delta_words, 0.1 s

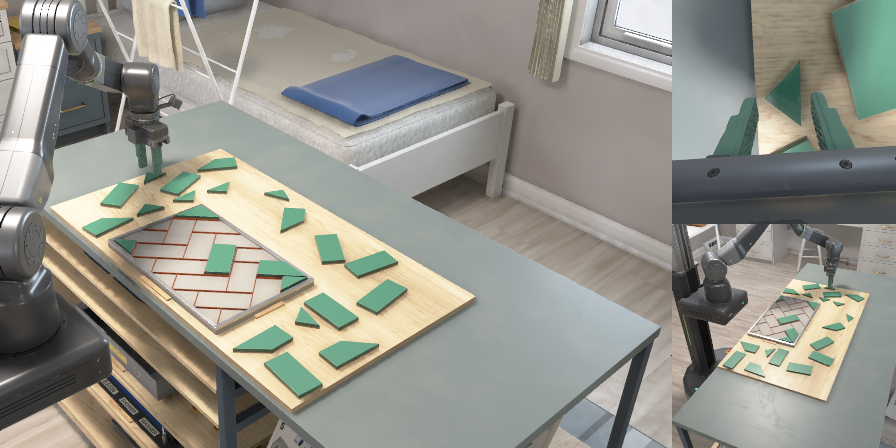R -424 924 1764, 0 100 0, 76 0 -65, 46. Base. Camera 970, 2 52 85, 100 -3 0

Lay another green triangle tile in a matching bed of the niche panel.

R down 12 away 1 cw 1 B500500500
